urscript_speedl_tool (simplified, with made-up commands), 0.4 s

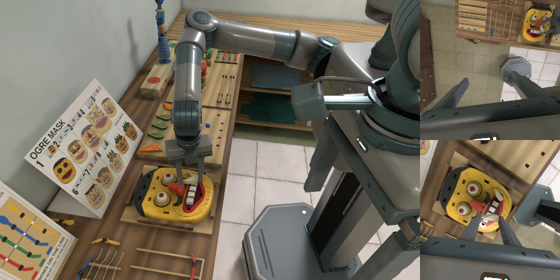R -48 702 567, 1 100 1, 97 -1 23, 51. L 168 327 188, 0 100 0, -11 0 99, 128. Base. Camera 795, 1 68 73, 100 -2 0

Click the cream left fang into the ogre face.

right: speedl(in_tool([-0.107, -0.055, 0.088, 0.01, 0.00, 0.00]), a=5)
right: rq_move(173)
left: speedl(in_tool([0.000, 0.000, 0.000, 0.00, 0.00, 0.00]), a=5)
left: rq_move(0)
set_base([0.000, 0.000, 0.000])
